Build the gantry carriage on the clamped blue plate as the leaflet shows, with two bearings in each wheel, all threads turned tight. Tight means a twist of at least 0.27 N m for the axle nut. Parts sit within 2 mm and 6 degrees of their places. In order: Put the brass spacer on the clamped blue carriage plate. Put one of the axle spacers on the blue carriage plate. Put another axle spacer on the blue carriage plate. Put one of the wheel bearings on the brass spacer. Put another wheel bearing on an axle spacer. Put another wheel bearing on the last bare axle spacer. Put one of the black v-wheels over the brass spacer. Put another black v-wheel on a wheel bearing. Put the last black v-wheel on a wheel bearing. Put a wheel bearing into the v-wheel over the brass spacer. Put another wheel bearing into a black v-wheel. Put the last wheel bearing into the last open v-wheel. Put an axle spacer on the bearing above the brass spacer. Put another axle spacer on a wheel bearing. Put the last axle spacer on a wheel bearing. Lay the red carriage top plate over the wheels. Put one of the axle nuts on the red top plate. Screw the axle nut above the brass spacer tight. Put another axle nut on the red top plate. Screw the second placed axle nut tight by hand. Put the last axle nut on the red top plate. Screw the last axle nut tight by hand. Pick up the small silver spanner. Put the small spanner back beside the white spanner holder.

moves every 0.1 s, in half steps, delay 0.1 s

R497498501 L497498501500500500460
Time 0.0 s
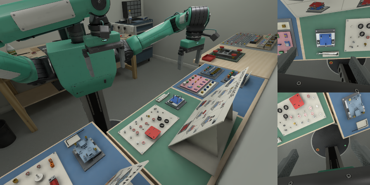C535 R468557367501600500414500449110e385518327 L558575409500600500414500448110e562540500

R491498499 L490494498500498500460
R480498498 L478486492500496500460e505500486
R457498492 L455486481500494500460e504490473
R435498484 L428492467500492500460
R417498479 L408494458500488500477
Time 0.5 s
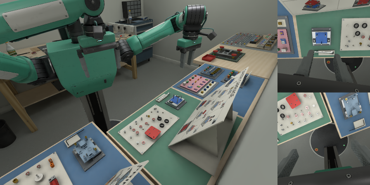C535 R462557366500600499414500449110e381518326 L551574406500600500416500445030e562539497

R405498476e415514482 L400496455500486500500
R402498476e407516487 L400500455500484500500
R403498479e408522490 L400504455499482502500
R406500478e408526492 L405520458499482502500
R407498477e409526498 L416542464499482502500
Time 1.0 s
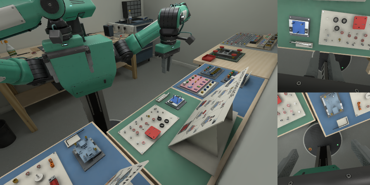C535 R437557359501600499414501449110e357523321 L525575394500600500425501433018e559526481

R416498481 L430566468499482502500
R430498485 L444584476499482502500e493490439
R452498489 L458596483500482500500e497500444
R470498494 L471602490500482500500e503512446
R486500500 L481606492499484502500e511528449
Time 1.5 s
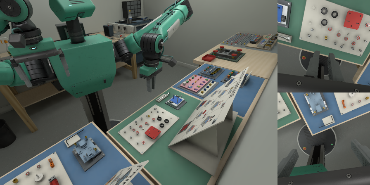C535 R418557354501600500414501449110e335530322 L508599386501600501440501420018e557522462

R494498501 L488606496497484501500e520552453
L491598499498486499500e521556456
R501498503 L494584501500488500500e517548465
L496562502499490502500e515542479
L499540502497492501500e512540486
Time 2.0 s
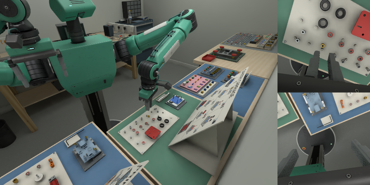C535 R417557354501600500414500449110e335530322 L506623385500600501449501414018e560532452

L499518502e509526494
L499504502500498500500
hold
L499498502
hold
hold
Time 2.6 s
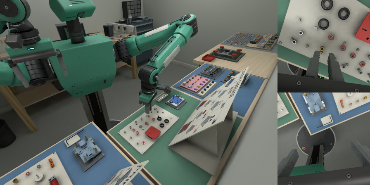C535 R417557354500600500414500449110e335530322 L506626385500600500452500412018e562538451

hold
R498498503
L501496503
R498498503
L498498503
hold
L499502502
L501512503
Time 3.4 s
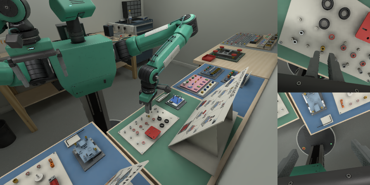C535 R417557354500600500414500449110e335530322 L506626386500600500452500412018e562538451

L502522504
L501534503
L501542503
R499498502 L501534503
L499520502e506520495
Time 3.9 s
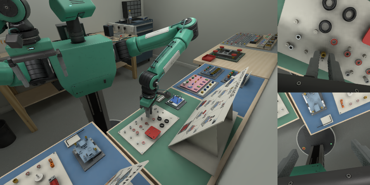C535 R417557354500600500414500449110e335530322 L507635386500600500452500412018e563541449

L499508502e506516499
hold
hold
L497498501500500500482
hold
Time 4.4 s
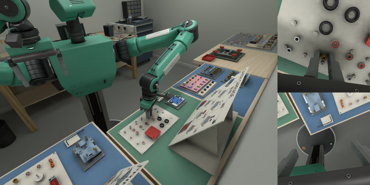C535 R417557354500600500414500449110e335530322 L507637386500600500452500412018e564544449

L499498502
hold
hold
L499490502
L499478502
L504460505
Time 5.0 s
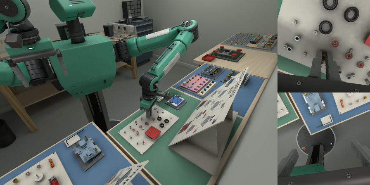C535 R417557354500600500414500449110e335530322 L507635386500600500452500412009e564543449

L510440510
L526436523
L544444538e509490579
L561458552501500498500e510504594
L570474561e514526607
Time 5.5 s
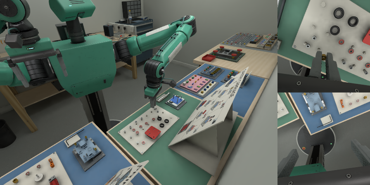C535 R417557354501600500414500449110e335530322 L514621392500600500452500412009e565540462

L575486564e514558610
L578494566
L578500566
L577500565
L569500558
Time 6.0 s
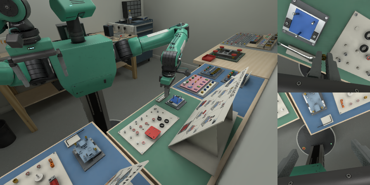C535 R417557354500600500414500449110e335530322 L535619409499600500452500412009e567554493

L558502550
L541508536
L524512519
L509508508
L501502503499500497500
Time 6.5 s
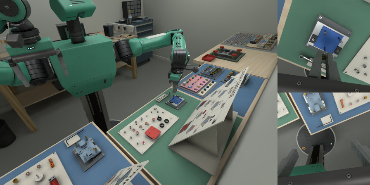C535 R417557354500600500414500449110e335530322 L547621419500600500452500412009e563565510

hold
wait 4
L497498501
hold
hold
L494500498
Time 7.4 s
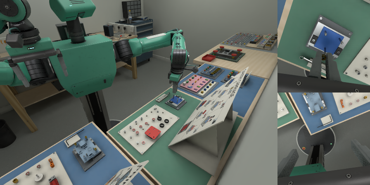C535 R417557354500600500414500449110e335530322 L547621419501600500452500412009e563565510

L491504496
L492510497
L496514499
L497514501
L497516501
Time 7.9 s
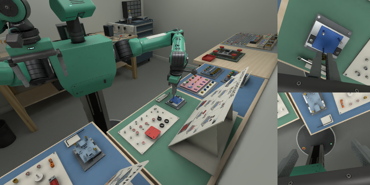C535 R417557354500600500414500449110e335530322 L546624418501600500452500413009e564565509

L497530501
L496546502
L497538501
L497520501
L496508502
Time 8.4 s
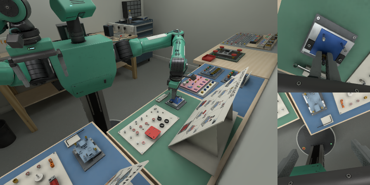C535 R417557354500600500414500449110e335530322 L546632418501600500452500412009e564566509

hold
hold
L496498499
L496498499502500501510
L496498499500500500507
hold
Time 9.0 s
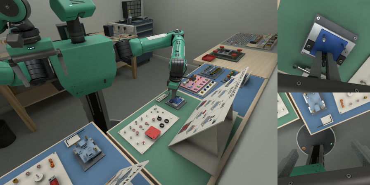C535 R417557354500600499414500449110e335530322 L546633418501600500452501412010e564566508

L499498502500500500500
L499494502
L499482502
L497468501
L496456499
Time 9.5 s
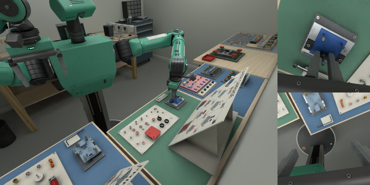C535 R417557354500600500414500449110e335530322 L546631418501600500452501412016e564566508

L491450496
L474460482
L452476464
L430488447
L416496439
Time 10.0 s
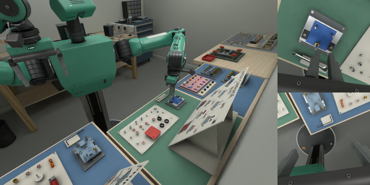C535 R417557355500600499414500449110e335530322 L541621414501600500452501412016e566562503

L411498436499500502500
L411498436e506456382
L410498437e498456377
L408500436e490462374
L411506436e481472373
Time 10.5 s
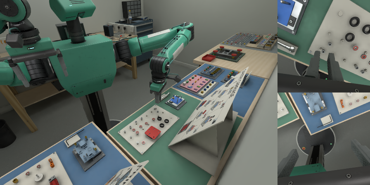C535 R417557354500600499414500449110e335530322 L518621397501600501452501412016e568549472

L416514439e475482378
L429524448e475496395
L446534462e481508421
L469534481e490512454
L489526495
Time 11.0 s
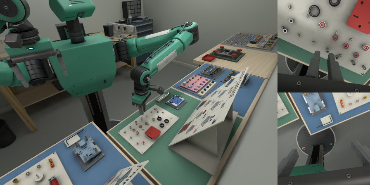C535 R417557354500600500414500449110e335530322 L497627381501600501452501412016e562546439

L500512500
L500504500
L499500502499500502500
hold
hold
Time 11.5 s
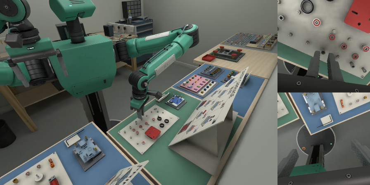C535 R417557354501600500414500449110e335530322 L496630381501600500452501412016e562547439

L502508501
L502516501
L501518503
L501514503
L501508503
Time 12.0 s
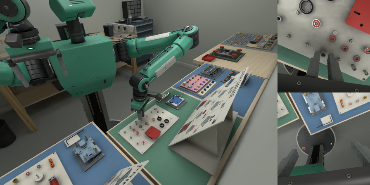C535 R417557354500600500414500449110e335530322 L496633381500600500452500412016e562549439

L499502502
hold
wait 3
L501498503
hold
hold
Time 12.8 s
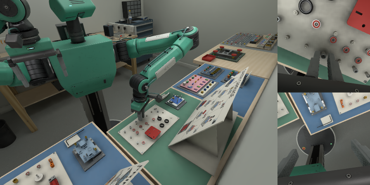C535 R417557354500600500414500449110e335530322 L497634381500600500452500412016e562550438

hold
L501500503500500500484
hold
hold
hold
L499492502
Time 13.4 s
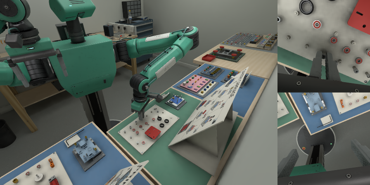C535 R417557354500600500414500449110e335530322 L497634381500600500452500412008e562550439

L499478502
L505462506
L516450511
L538448522e510478556
L564456537
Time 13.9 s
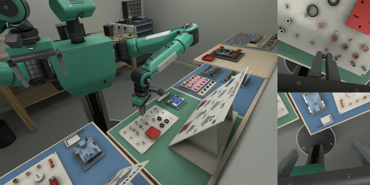C535 R417557354501600500414500449110e335530322 L501624383500600500452500412008e564545447

L579468547
L587482553
L590490553
L591496551e508526605
L590498550
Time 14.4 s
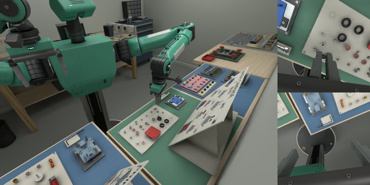C535 R417557354500600500414500449110e335530322 L525620397499600500452499412008e569551477

L588498551
L590498553
L590498553499500497500
L581500549
L569502541
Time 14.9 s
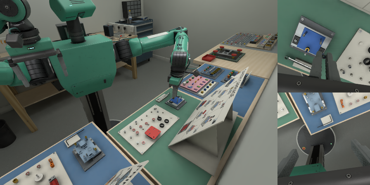C535 R417557354500600500414500449110e335530322 L547620409500600499452499412008e567560498

L550504530
L529510518501500498500
L512510508
hold
L497498501
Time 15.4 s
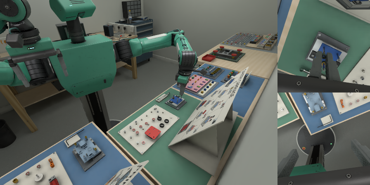C535 R417557354500600500414500449110e335530322 L557622415500600500452500412008e564566507

hold
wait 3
L497498498
hold
hold
hold
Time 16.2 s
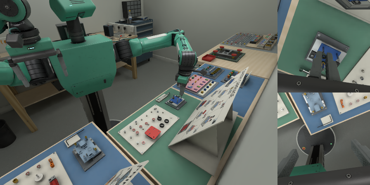C535 R417557354500600500414500449110e335530322 L556622414500600500452500412008e565565507

L498502503
L498508503
L498514503
L497520501
L497530501e501494491
L499536502
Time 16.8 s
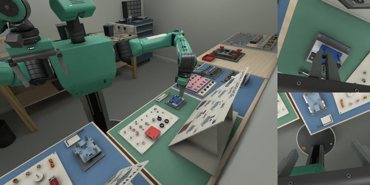C535 R417557354500600500414500449110e335530322 L556626415500600500452500412008e565566507

L499528502
L497518501
hold
hold
hold
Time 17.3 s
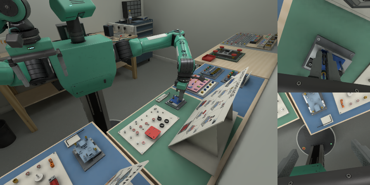C535 R417557354500600500414500449110e335530322 L556632415500600500452500412008e565566507

L497496501
L497490501
hold
hold
L499496502
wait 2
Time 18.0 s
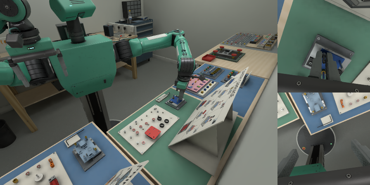C535 R417557354500600500414500449110e335530322 L556631415500600500452500412008e565566507

hold
L497500501
L497504501
L499508502
L499506502
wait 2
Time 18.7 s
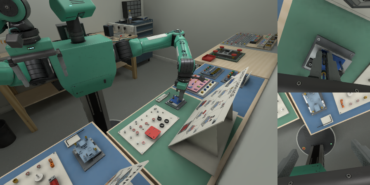C535 R417557354500600500414500449110e335530322 L556632415500600500452500412008e565566507

L497504501500500500510
L497504501500500500508
hold
hold
L499494502
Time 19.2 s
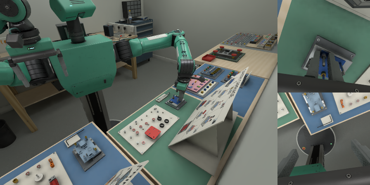C535 R417557354500600500414500449110e335530322 L556633414500600500452500412016e565566506

L499482502
L497468501
L496454499
L491450496
L469462481
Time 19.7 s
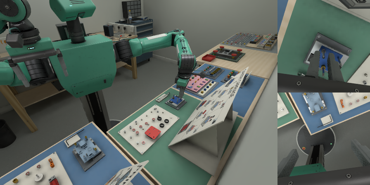C535 R417557354500600500414500449110e335530322 L556624414500600499452500413016e565565507

L443476466
L424488452e516458431
L411496443
L404498441
L403500443
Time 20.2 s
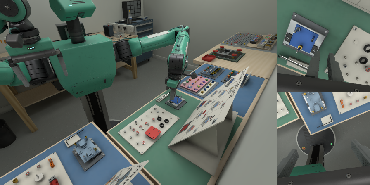C535 R417557354500600500414500449110e335530322 L536621401501600500452501412016e568555487

L404498441e501460389
L404498441e494460386
L404498441499500502500e486468383
L404498441e479474383
L404498441e472476383
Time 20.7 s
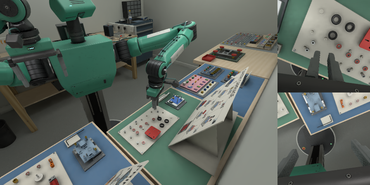C535 R417557354500600500414500449110e335530322 L510621385501600500452501412016e566545455

L406500442e466482387
L406504442e459488387
L409512445499500502500e455494393
L424524455
L442534467
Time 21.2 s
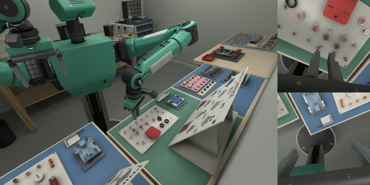C535 R417557354500600500414500449110e335530322 L488623371501600500452501412016e557542430

L468534483
L489526495
L499514502
hold
hold
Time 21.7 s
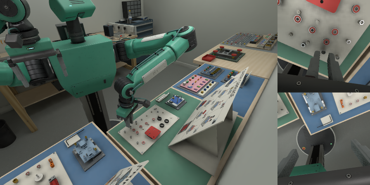C535 R417557354500600500414500449110e335530322 L482630367501600500452500412016e552546420

hold
hold
hold
L503498502
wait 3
L501508503
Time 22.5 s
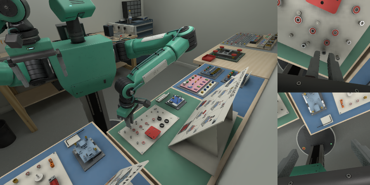C535 R417557354501600500414500449110e335530322 L483630367501600500452500412016e552546420

L501518503
L501520503
L501514503
L499506502
L499502502
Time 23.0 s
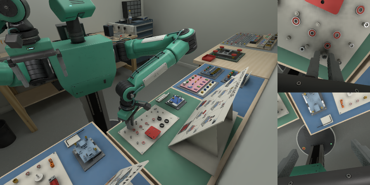C535 R417557354501600500414500449110e335530322 L483634367501600500452500412016e552548419

hold
hold
L501498503500500500483
hold
hold
hold
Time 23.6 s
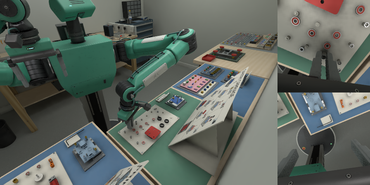C535 R417557354501600500414500449110e335530322 L483634367501600500452500412008e552548419

L499496502
L499486502
L502472504e500482507
L512456508e507476522
L525446517e516474540
L549452531e529482564
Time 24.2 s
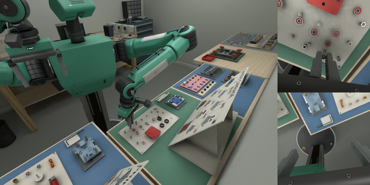C535 R417557354501600500414500449110e335530322 L484627368501600500452500412008e554543424

L570462543e540490586
L582476550
L587486553
L587492553
L586496555e529518603
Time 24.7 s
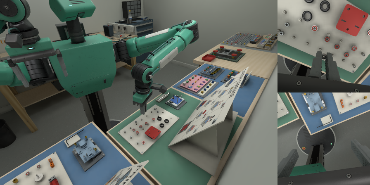C535 R417557354501600500414500449110e335530322 L505620380500600500452500412008e565545451

L586498555e522520602
L586498555e515526601
L586500555e511530600
L588498556e503528594
L586498555
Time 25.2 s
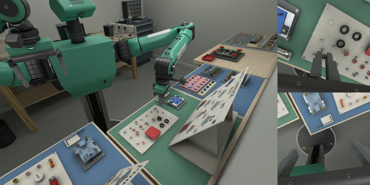C535 R417557354501600500414500449110e335530322 L526620393499600500452499412008e569551475

L583500552
L573500546
L557502537
L537508523
L518510513
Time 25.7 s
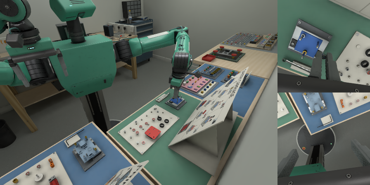C535 R417557354500600500414500449110e335530322 L548621407499600499452499412008e567561498

L505506503
L499500502
hold
hold
hold
